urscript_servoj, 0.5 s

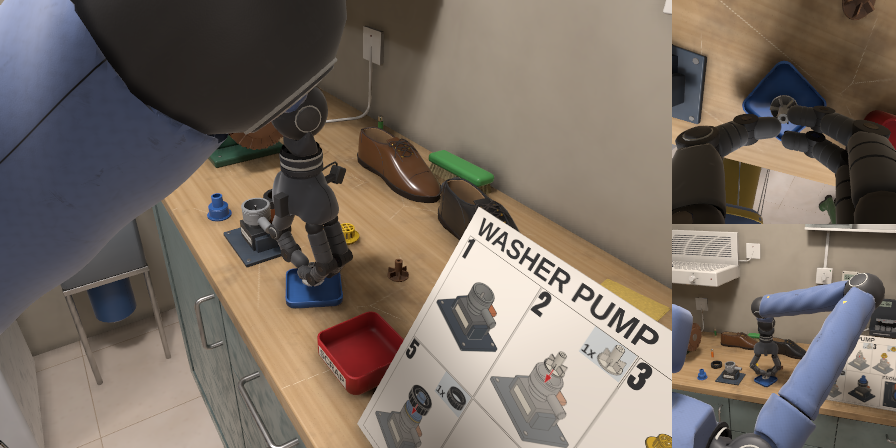R joints 134 27 -121 115 -66 31 -111, 670 -91 45, 0 0 -100, 27 -96 0, 3, tips 0 -15 159, 15 12 161, -15 8 158. Torso joints 471. Base. Camera 385 -710 559, 40 74 -53, 87 -49 -2
servoj([2.3379, 0.4626, -2.1041, 2.0020, -1.1507, 0.5463, -1.9428])
rq_move(251)
set_thumb([0.000, -0.015, 0.159])
set_index([0.015, 0.012, 0.161])
set_middle([-0.015, 0.008, 0.158])
set_torso([0.471])
set_base([0.000, 0.000, 0.0000])

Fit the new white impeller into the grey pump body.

servoj([2.4282, 0.3896, -2.0537, 1.9173, -1.2057, 0.6911, -2.0182])
rq_move(255)
set_thumb([0.000, -0.012, 0.157])
set_index([0.015, 0.009, 0.160])
set_middle([-0.015, 0.009, 0.159])
